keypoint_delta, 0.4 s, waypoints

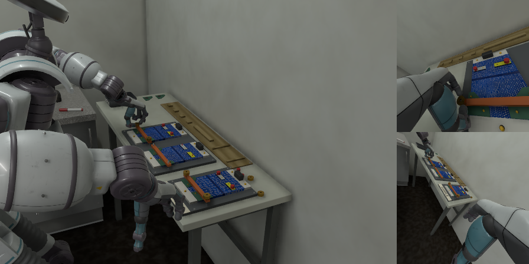R -88 629 791, 0 100 0, 51 0 86, 119, tips 21 -14 152, 30 130 154, 6 130 155. L -283 803 1780, 1 100 -1, -60 0 -80, 14, tips 25 -34 133, 26 -83 135, 9 -54 92. Base. Camera 824, 1 42 91, 100 -2 0

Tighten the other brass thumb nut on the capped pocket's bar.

R500500500t500500500i500500500m500500500 L500499498508500503491500503t500500500i500500500m499500500
